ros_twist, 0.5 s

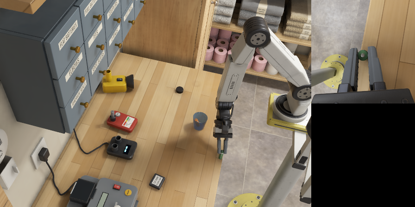R 332 195 49, -20 68 -70, 96 27 0, 13. Camera 414 1039 1190, 15 -65 -74, -96 -27 4

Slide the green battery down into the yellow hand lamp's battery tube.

twist: {linear: {x: 0.031, y: -0.014, z: 0.091}, angular: {x: 0.00, y: 0.00, z: -0.15}}
gripper: {position: 0.001}
